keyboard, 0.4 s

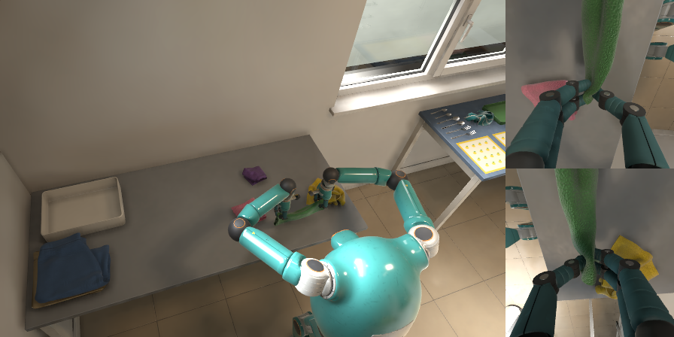R 431 1438 1020, 0 100 4, -34 -4 94, 1, tips 0 -12 146, 12 6 147, -12 6 147. L 228 1438 947, -3 100 4, 33 5 -94, 0, tips 0 10 145, 12 -6 147, -12 -5 147. Base. Camera 1567, 5 76 65, 100 -7 0

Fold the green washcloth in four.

R> d8 f33 s30 k3 l1 x1 L> d8 f33 s29 k2 l1
